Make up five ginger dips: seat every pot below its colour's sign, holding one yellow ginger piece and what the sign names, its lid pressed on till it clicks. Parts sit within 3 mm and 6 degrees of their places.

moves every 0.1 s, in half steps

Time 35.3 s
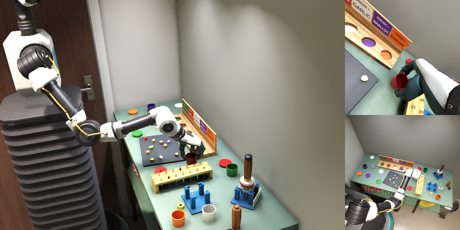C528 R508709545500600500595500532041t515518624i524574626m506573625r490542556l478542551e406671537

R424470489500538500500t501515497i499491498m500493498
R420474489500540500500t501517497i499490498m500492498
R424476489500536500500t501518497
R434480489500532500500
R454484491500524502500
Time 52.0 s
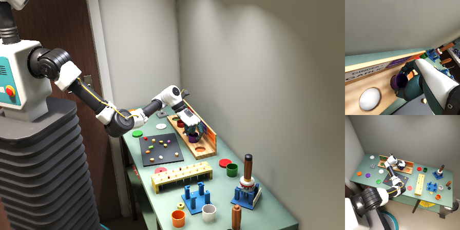C528 R514712592500600500582500443040t515518624i524573625m506573625r490543556l478542551e437666547

R497516500
hold
R497500500
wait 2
R497496500t501514498i499493499m500494499
R497492500t500505500i500498500m500498500
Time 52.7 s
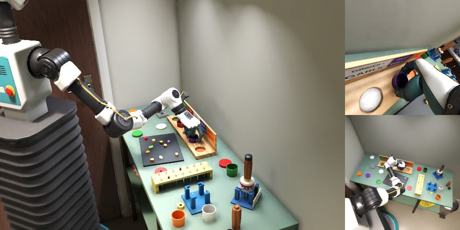C528 R514714592501600500582499443040t515518624i524574625m506573625r490543556l478542551e436667548

R497484500t500499500i500501500m500501500
R498474501t500497500i500503500m500503500
R497464500t500495500i500505500m500505500
R492456493500498500500t500491500i500510500m500510500r500498504l500498504
R479448473500494500500t500494500i500508500r500499503l500499503
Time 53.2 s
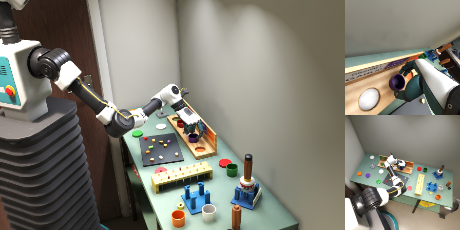C528 R514708591501600500582499443053t515512625i524580626m507580626r490543557l478541551e438665545

R465446456500488500500m500505500r500498507l501498505
R460452453500488500500r500499504
R463460460501488502500r500500504l500500502
R475476479r500500502l500500502
Rr500500502
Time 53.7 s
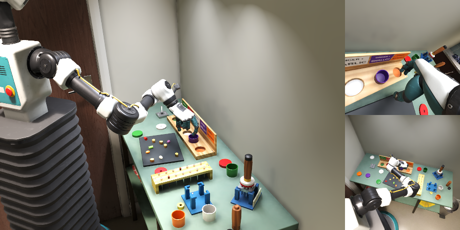C528 R506698581501600500587499451061t515509625i524585626m507584626r490541564l478540557e447645521

Rr500500502
R498498504498500501500r500500502l500500502
Ri499500500r500499501
Rl501500501
hold
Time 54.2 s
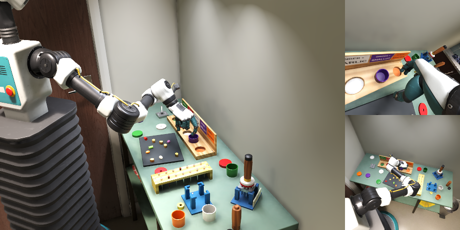C528 R506699582500600500587500451061t515509625i523585626m507584626r490540566l478539559e447645521

B500500497
B502499489
B504498477
B506497464
B507496452
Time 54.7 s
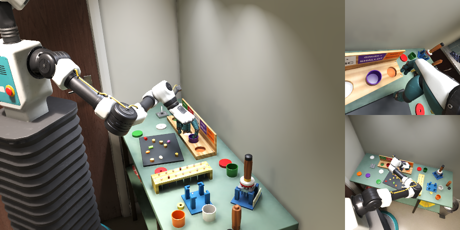C528 R507699573500600500584500446061t515509625i523585626m507584626r490540566l479539559e445645516

B509496442
B510495433
B511494427
B511493422
B512494420
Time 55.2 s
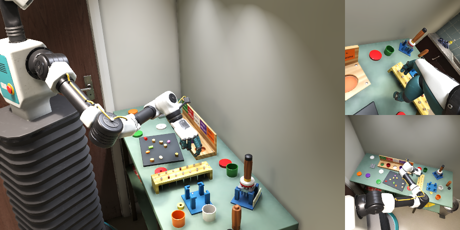C528 R508699536500600500568500427061t515509625i523585626m507584626r490540566l479539559e434645496

B512494419
B512494421
B511493424
B510494431
B509495438
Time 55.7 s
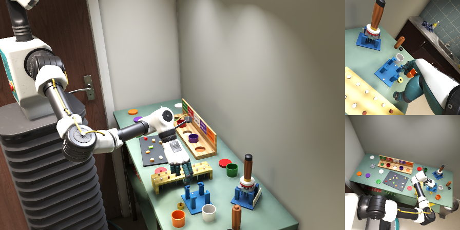C528 R498699496500600500546500411061t515509625i523585626m507584626r490540566l479539559e416645477

B508496448
B506497459
B505498470
R500496502 B503499483
hold
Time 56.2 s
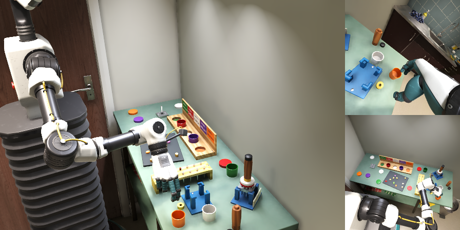C528 R489699477500600500533500406061t515509625i523585626m507584626r490540566l479539559e405645470

hold
hold
hold
R504506489500498500500
R511516474500494500500
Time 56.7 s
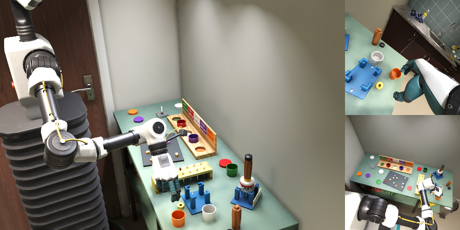C528 R490699476500600500534500406061t515509625i523585626m507584626r490540566l479539559e405645470

R518528457500490500500
R522534449500488500500
R519536455500490500500
R514530470500492500500
R506516487
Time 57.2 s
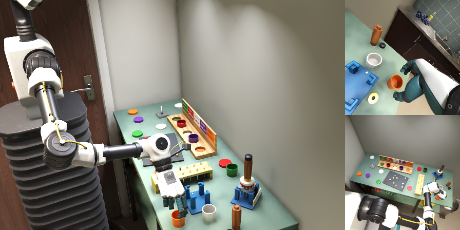C528 R494708466499600501541501409061t515509625i523585626m507584626r490540566l479539559e405646470

hold
hold
hold
hold
hold
R500520500t500505500i500496500m500495500
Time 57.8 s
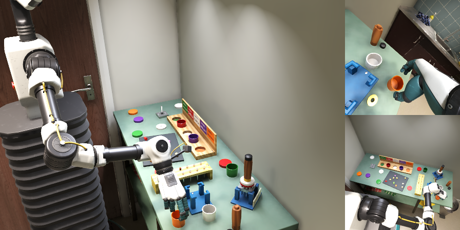C528 R494708465500600500542500409061t515509625i523585626m507584626r490540566l479539559e405647471

R500540500498498500500
R498540502i500496500m500495500
R500520502t500504500i500495500m500494500
R500504502t500504500i500495500m500494500
R500500502t500504500i500495500m500494500
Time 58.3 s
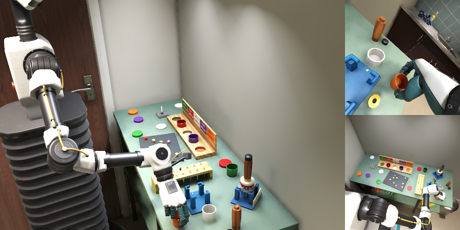C528 R495716465500600500543500410047t515515625i523578626m506576626r490540566l479539559e403654476

Rt500504500i500495500m500494500
Rt500499500i500494500m500499500
Ri500494500
Rt500505500i500499500m500497499
Rt501514498i500497499m500493498r500500498l500500498
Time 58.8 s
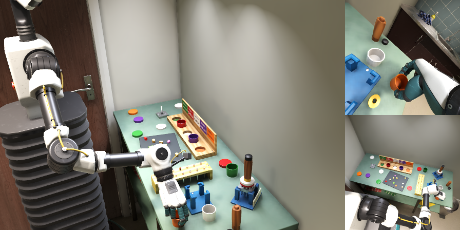C528 R495716465500600500543500410044t515514625i523572626m506573626r490540566l479539559e404654476

Rt501521496i499494498m500491497r500500497
Ri499492498m499491497r500500497l501500497
R498490502i499490498m499489497r500500497
R497478504r500500497l501501498
R496460511500498500500r500500497l500500498
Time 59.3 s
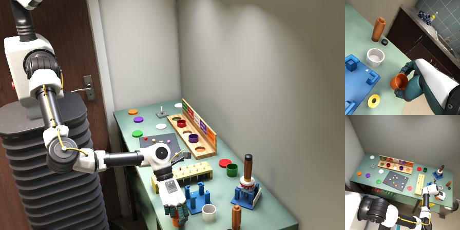C528 R494714465500600500543500410040t515517624i523573625m506572625r490540561l479540556e403653475

R491442527500494500500r500500497l500500498
R489428551500490500500
R489422573500488500500i499491498r500501497l500501498
R493428594502486500500
R500440608502486502500
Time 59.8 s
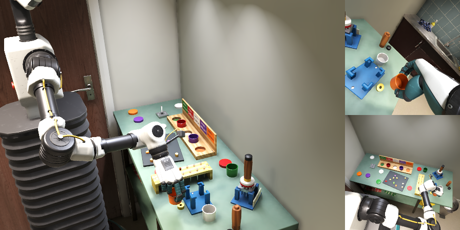C528 R492698478501600499550499413040t515517624i523572625m506572625r490541557l479540552e405640467

R510458614500486500500r499501499l500501499
R517472617500486500500
R521484616500486500500
R523494620500486502500r500502499l500501499
R525502620500484502500
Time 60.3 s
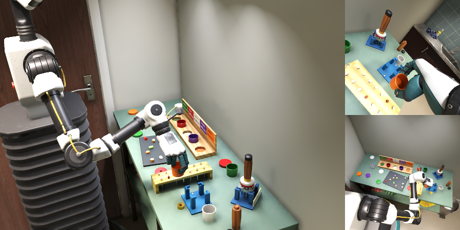C528 R496692506500600500560500420040t515517624i523572625m506571625r490542556l478542551e410670499

R526506623500484500500
R527510619500486498500
R529512617500486498500
R530516615500486500500
R532518616500484500500
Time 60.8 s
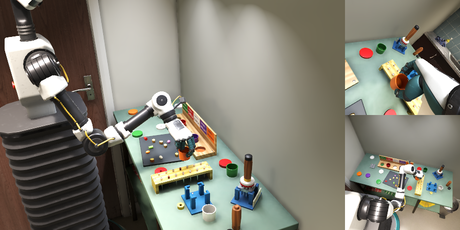C528 R504695536500600500570500429040t515517624i523572625m506571625r490543556l478542551e414678535

R534520614500484500500
R539522611500486498500
R543528608500486498500
R547534600500486498500
R548536584500488500500
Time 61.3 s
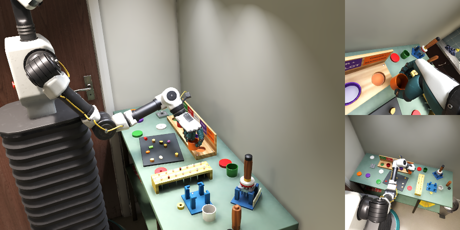C528 R514702564500600499579500438040t515517624i523572625m506571625r490543556l478542551e419672558

R542534561502490498500
R530524534502492498500
R514512515
hold
hold
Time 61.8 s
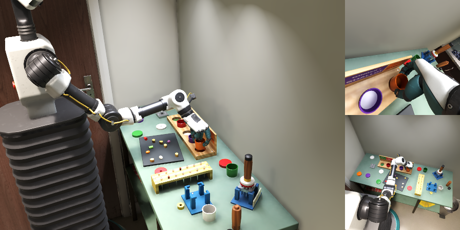C528 R521708572500600500582500443040t515517624i523572625m506571625r490543556l478542551e424667562

hold
hold
R498496500
R498496498
hold
R496496499
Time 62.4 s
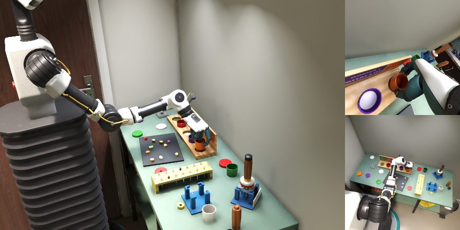C528 R521708572500600500582500443040t515517624i523572625m506571625r490543556l478542551e424667562

hold
hold
R498504502
R500514502
R498520502
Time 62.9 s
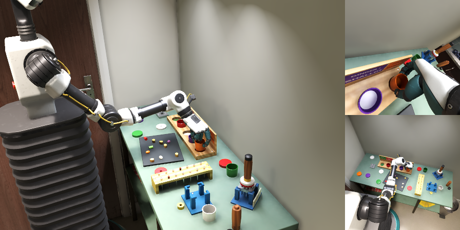C528 R521710572500600500582500443040t515517624i523572625m506571625r490543556l478542551e424667562

R498520500
R498518502
R498514502
R498506502
hold
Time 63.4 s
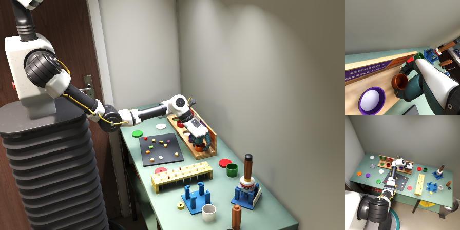C528 R521715572500600500582500443040t515517624i523572625m506571625r490543556l478542551e424667562

hold
R498496500t500510499i500496500m500495499
R498492500t499500500i500499500m500499500
R498484502t500498500i500502500m500502500
R496474501t500496500i500504500m500504500
R496462497t500491500i500512500m500513500r500499502l500499501
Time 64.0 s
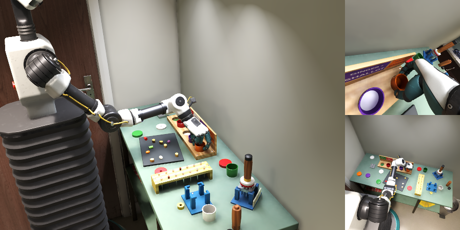C528 R521712572500600500582500443045t515514624i523574625m506574626r490543556l478542551e424667562

R496456487t500492500i500510500r500497503l501497503
R498454455500494500500t500497500m500507500r500499505l501498506
R498458422498490500500t500501500r500499504l501498505
R499464396498488500500l500500502
R498466390500488500500r500500502l500500502
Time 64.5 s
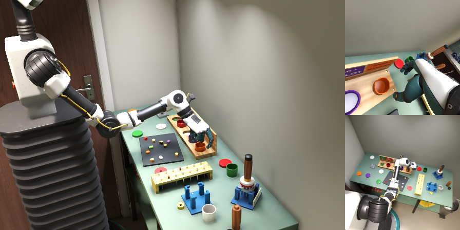C528 R521703558500600500585500447061t515508624i524584625m506584626r490541562l478539556e423671552

R496470387500488500500r500500502
R496472387500486500500r500500502
R498476388500486500500r500500502l500500502
R498476388500488500500r500500502
R497476386500488500500r500500502l501500501
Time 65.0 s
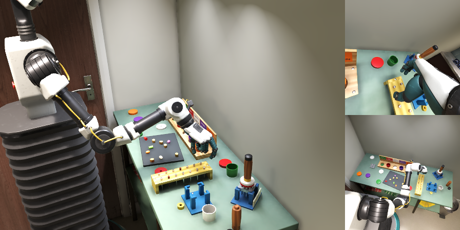C528 R521697529500600500590500457061t515509625i524584625m506584626r490541565l478539559e423672524

R497478386500488500500
R497480386498486500500
R499484386500486500500
R498488388500488500500
R499494384500488500500
